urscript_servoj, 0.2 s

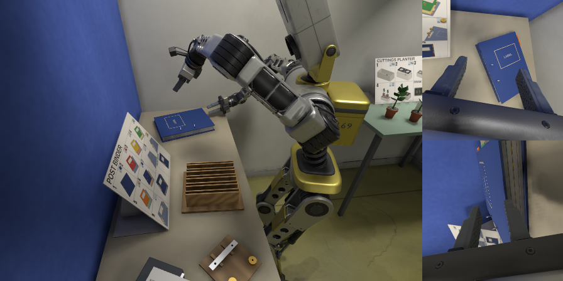R joints 65 73 -122 71 56 50 -67, 484 -451 862, 86 46 -23, -16 -18 -97, 33. L joints 130 5 -113 84 99 -51 -94, 531 -87 1180, 59 -28 -75, -5 -95 31, 70. Torso joints 439. Base. Camera 220 776 1540, 17 -79 -59, -98 -19 -2
servoj([1.1371, 1.2790, -2.1227, 1.2318, 0.9815, 0.8794, -1.1777]) # right
rq_move(179) # right
servoj([2.2747, 0.0793, -1.9797, 1.4740, 1.7227, -0.8956, -1.6490]) # left
rq_move(93) # left
set_torso([0.439])
set_base([0.000, 0.000, 0.0000])

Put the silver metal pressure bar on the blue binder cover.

servoj([1.2710, 1.4184, -2.0837, 1.5267, 0.9470, 0.4637, -1.3516]) # right
servoj([2.2816, 0.0881, -1.9906, 1.4917, 1.7125, -0.8831, -1.6309]) # left
set_base([0.000, 0.000, 0.0001])
